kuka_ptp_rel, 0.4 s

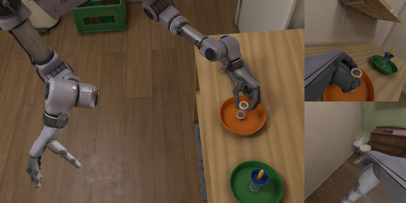R joints 2 -7 126 -48 -99 105, 411 -372 293, 62 -12 -78, -34 -93 -13, 96, tips 15 -12 123, 26 105 124, 5 106 125, -16 106 122, -40 102 103. L joints -1 11 92 31 -35 37, 542 267 94, 38 -64 -66, -86 -51 -1, 23, tips 14 -28 124, 22 -64 125, 5 -67 125, -12 -43 56, -28 -40 51. Torso joints 735. Base. Camera 892 -352 1132, -47 31 -82, 65 76 -8

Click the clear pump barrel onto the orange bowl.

R: PTP_REL {A1 0.01, A2 0.05, A3 0.01, A4 0.03, A5 -0.03, A6 0.00}
L: PTP_REL {A1 -0.18, A2 0.04, A3 -1.22, A4 1.03, A5 2.48, A6 -2.11}
L: GRIP(7.7)
